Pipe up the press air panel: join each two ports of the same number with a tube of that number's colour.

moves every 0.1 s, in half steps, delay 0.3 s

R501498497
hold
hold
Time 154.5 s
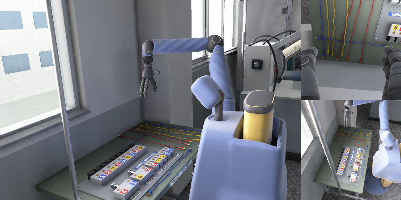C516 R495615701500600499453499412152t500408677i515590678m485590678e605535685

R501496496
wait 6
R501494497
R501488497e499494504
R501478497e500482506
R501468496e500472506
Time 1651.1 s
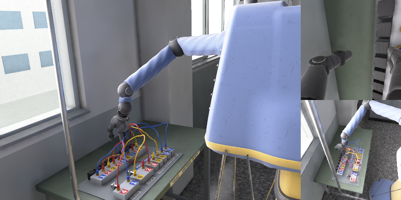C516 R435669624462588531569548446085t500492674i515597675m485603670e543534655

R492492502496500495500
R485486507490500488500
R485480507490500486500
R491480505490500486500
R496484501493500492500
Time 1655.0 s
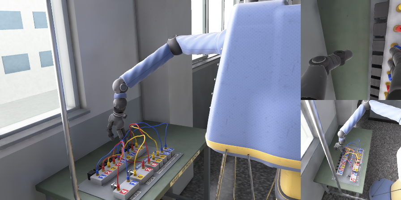C516 R435667624473593524574536443086t500493674i515600673m485603670e541532653

R505510496
R507498496
R502484499506498513500
R491476505502496508500
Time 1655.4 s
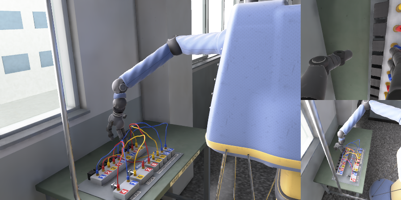C516 R436667624473593523574536443086t500493674i515599674m485603670e541532653

R471472515493492492500
R456468528482488476500
R457448538478488469500e454466472
R474424544480488470500
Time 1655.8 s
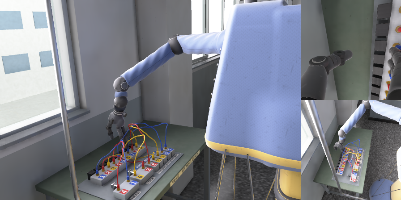C516 R433663626473594521576534445086t500492674i515599674m485603670e541529654

R500402542485492479500
R523390539490496486500
R531394539495498489500
R527404533497498490500
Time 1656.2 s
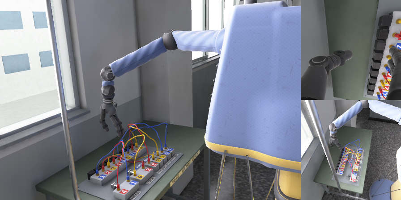C516 R428648635492600505585509448086t500492674i515599674m485603670e535520650

R519430521497498490500e498464494
R510452514e494474494
R504476507499500496500
hold
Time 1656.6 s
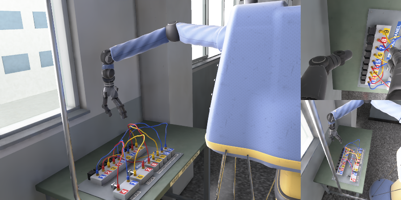C516 R434628643499600501587502450086t500492674i515599674m485603670e539509651

R503498497
hold
hold
hold
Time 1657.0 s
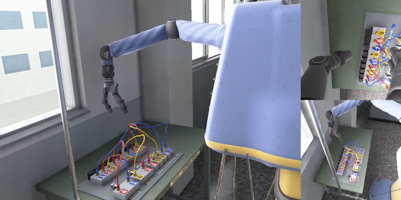C516 R434626644500600500587500450086t500492674i515599674m485603670e539507651

hold
R503496497
hold
R501496497
hold
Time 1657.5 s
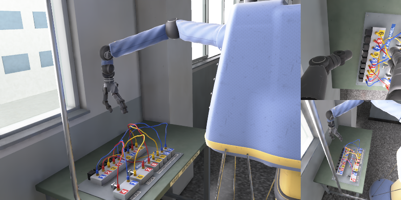C516 R435626644500600500587500450086t500492674i515599674m485603670e540507651

hold
Rt500474502
Rt500469504
Rt500456506
Rt500461502
Rt500468500
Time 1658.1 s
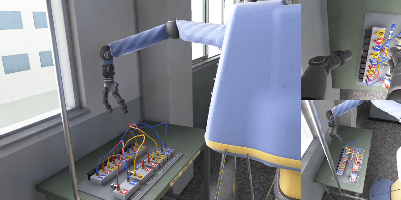C516 R435625644500600500587500450099t500480676i515599674m485603670e540507651

Rt500475498
Rt500480498
Rt500482497
Rt500482496
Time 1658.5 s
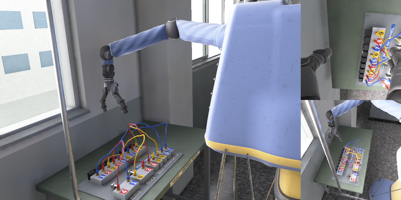C516 R435626644500600500587500450145t500434680i515599674m485603670e540507651

Rt500482494
Rt500485495
hold
R505496494
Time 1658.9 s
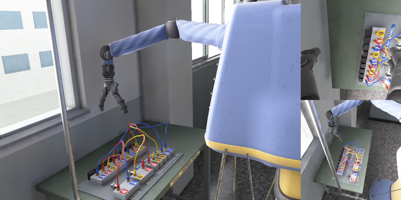C516 R435626644500600500587500450152t500409676i515599674m485603670e540507651

R521496485
R542494474
R570492462499500498500
R590490451e556478525
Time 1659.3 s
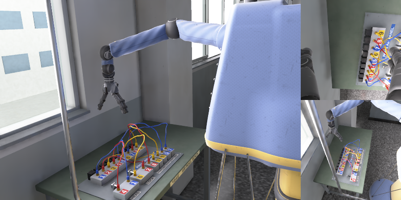C516 R435625644500600500587500450152t500398672i515599674m485603670e541506652

R602488443497500499500e562464523
R608488437497500497500e567478525
R608490437496500495500e567494525
R610492436e567500525
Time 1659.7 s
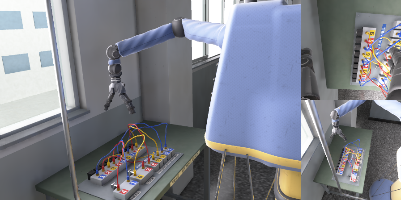C516 R452625635501600501586500450152t500398672i515599674m485603670e555501658

R610492436496500495500e563502522
R610492435496500493500e558504520
R610496430495500491500e552508518
R608494429495500491500e547508515
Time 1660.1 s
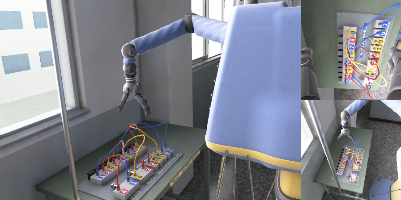C516 R476623622502600500586498450152t500398672i515599674m485603670e571499664

R607496427493500490500e543508512
R607498427493500490500e539510511
R607500425495500489500e534512508
R602504422495500489500e525514505
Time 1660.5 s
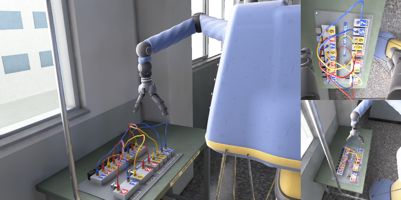C516 R501622608506600497586493450152t500398672i515599674m485603670e582500667

R585522417491500486500e494524502
R556540416491500484500e455530497
R519564419491500484500e421544489
R488576426491500484500e409554482
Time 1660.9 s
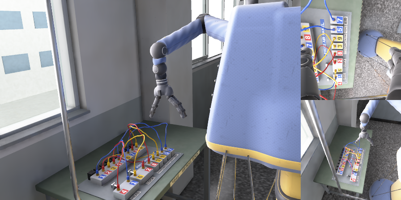C516 R524623592512599494585486450152t500398672i515599674m485603670e585503668

R473578433491500486500e407558477
R471576440492500488500e417560476
R471568453493500492500e432556477
R472564469494500494500e455556483
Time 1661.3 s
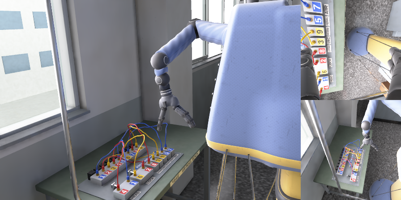C516 R527639575524596487583473451152t500398672i515599674m485603670e563514663

R471556482495500497500e473560487
R472552492497500499500
R474540496499500498500
R480536496
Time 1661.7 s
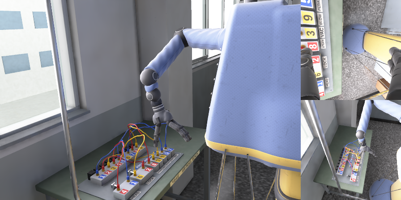C516 R520654566532593483581464453152t500398672i515599674m485603670e550527658

R488516495
hold
R502498499
hold
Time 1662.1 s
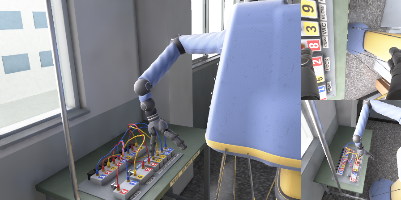C516 R515663565533592482580462454152t500398672i515599674m485603670e545532656

hold
hold
hold
R499498498
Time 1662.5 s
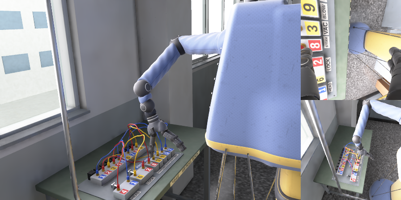C516 R515663565533593482580463453152t500398672i515599674m485603670e546532656

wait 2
R495502497
R489506499
R489508499
R491506499
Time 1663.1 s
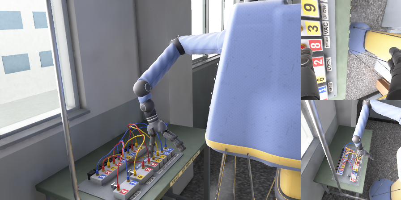C516 R514663565533593482580463453152t500398672i515599674m485603670e545532656

R495506497
R499508498
R501512497
R501512497
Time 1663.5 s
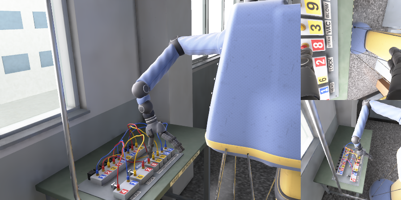C516 R512665566533593482580463453152t500398672i515599674m485603670e544533655

R503514497497500499500t500500499
R503518497t500501498
hold
Rt500502499
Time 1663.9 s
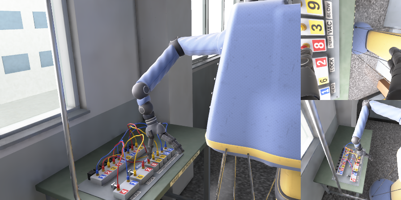C516 R512667565531594483581465453152t500398672i515599674m485603670e545534655

R503512497t500503502
hold
hold
R503508497491500484500
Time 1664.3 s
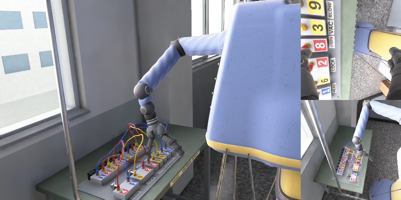C516 R512668566528595484582468452152t500398669i515599674m485603670e545535655

R501504497487500479500
R502502499487500477500
R502504499487498477500
R502504499487498477500
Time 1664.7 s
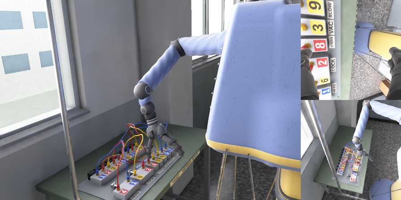C516 R512667566530594483581466452152t500397670i515599674m485603670e545535655

R502506499487500477500
R503508497488500481500
hold
hold
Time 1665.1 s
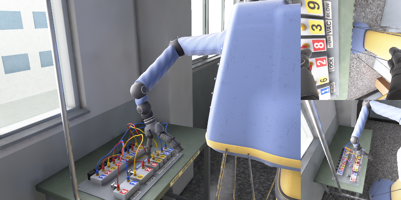C516 R511665566536591479578458454152t500397670i515599674m485603670e543534655

R509514495
R509516495
R509518495
hold
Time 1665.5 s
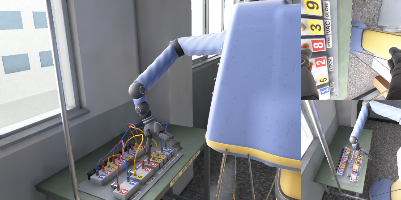C516 R511665566538590478578456454152t500397670i515599674m485603670e544534655

hold
hold
R503504497
R501492497493500485500
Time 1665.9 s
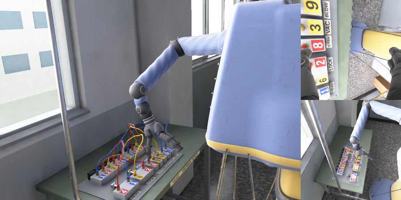C516 R511665566537590479578457454152t500398670i515599674m485603670e544534655

R509480495498500492500e497488499
R524470488501500502500e513480508
R544460480505500509500
R559452475509500514500
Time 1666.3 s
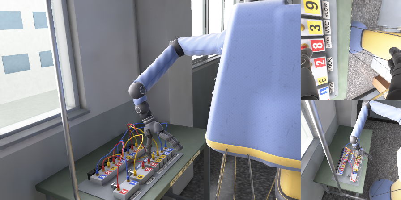C516 R511664566539589478577455455152t500400671i515599674m485603670e544533655

R559438475510500520500
R554428477513500521500
R542422481512500519500e524446511
R529422487511498515500e518442505
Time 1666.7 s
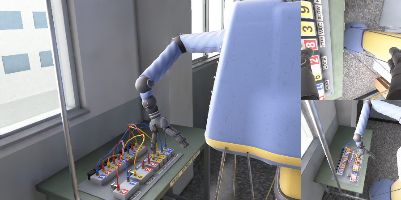C516 R521655563530594483581466453152t500400672i515599674m485603670e552527659

R518438490508498512500e516456503
R514458491505500509500e516472503
R507474496e511482503
Re507498502
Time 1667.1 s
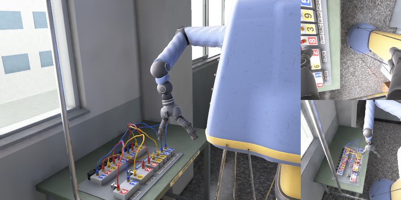C516 R529639560515599492585483451152t500400672i515599674m485603670e555516660

hold
hold
hold
hold
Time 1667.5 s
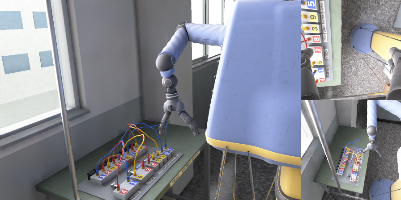C516 R530634560512599493586486450152t500400672i515599674m485603670e555513660

R503498495
hold
hold
R501498497502500499500
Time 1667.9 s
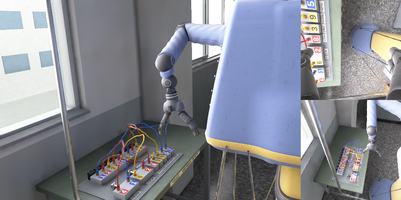C516 R530634560512599493586486450152t500400672i515599674m485603670e555513660

hold
hold
hold
hold
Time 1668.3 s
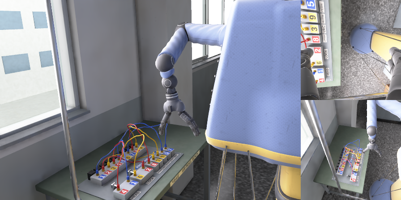C516 R531634560513599493586486450152t500400672i515599674m485603670e554513660

hold
hold
hold
hold
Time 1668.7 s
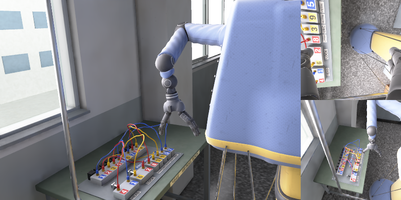C516 R531634560513599493586486450152t500400672i515599674m485603670e554513660

hold
hold
hold
hold
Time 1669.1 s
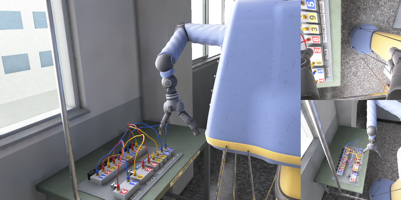C516 R531634560513599493586486450152t500400672i515599674m485603670e554513660

done
